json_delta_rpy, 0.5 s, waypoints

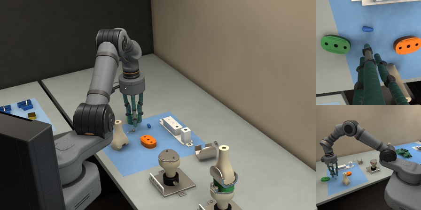R 638 116 47, 0 0 -100, 7 -100 0, 29. Base. Camera -870 -928 1081, 75 46 -47, 50 -86 -5

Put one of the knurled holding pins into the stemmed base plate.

{"arm": {"position": {"x": 0.0, "y": 0.0, "z": -34.0}}, "base": {"forward": -0.3, "left": -0.4, "turn_left": 0.0}}
